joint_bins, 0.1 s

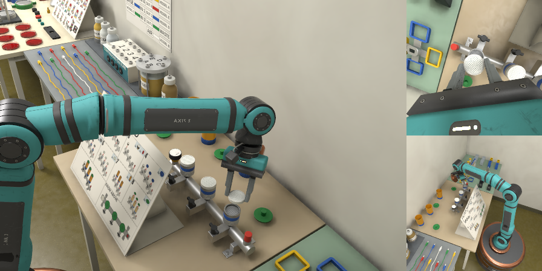R joints 64 9 88 -14 93 -53, 294 -612 160, -30 5 -95, 19 98 -1, 45. Base. Camera -437 -614 901, 79 12 -61, 19 -98 5

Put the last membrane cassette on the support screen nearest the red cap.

128 128 130 128 127 129 97 128 128 128
